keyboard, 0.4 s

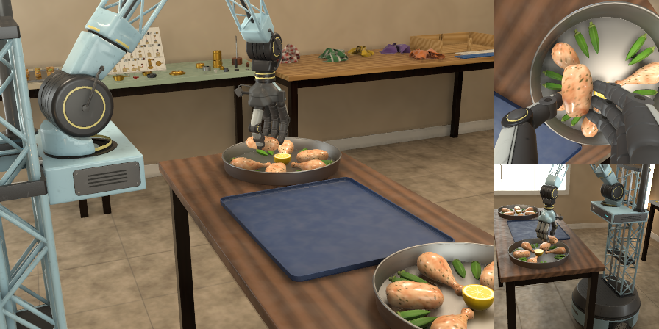R 44 495 1750, 0 100 1, 54 -1 84, 47, tips 0 -35 176, 30 36 178, 0 34 178, -30 30 177. Base. Camera 604, -1 31 95, 100 3 0

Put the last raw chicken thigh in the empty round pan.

> a21 f10 w88 k1 e5 x15
